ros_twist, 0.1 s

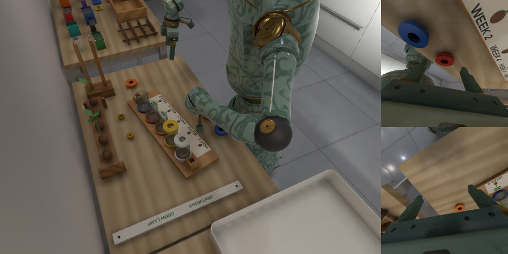R 402 -143 141, 14 2 -99, -8 100 1, 110. L 278 197 58, -27 -51 -82, 89 -46 -1, 80. Base. Camera 422 918 821, -7 -65 -76, -99 12 -1

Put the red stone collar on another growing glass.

right_twist: {linear: {x: 0.000, y: 0.000, z: 0.000}, angular: {x: 0.00, y: 0.00, z: 0.00}}
right_gripper: {position: 0.110}
left_twist: {linear: {x: -0.012, y: -0.025, z: -0.033}, angular: {x: 0.00, y: 0.00, z: 0.00}}
left_gripper: {position: 0.080}
cmd_vel: {linear: {x: 0.000, y: 0.000}, angular: {z: 0.00}}
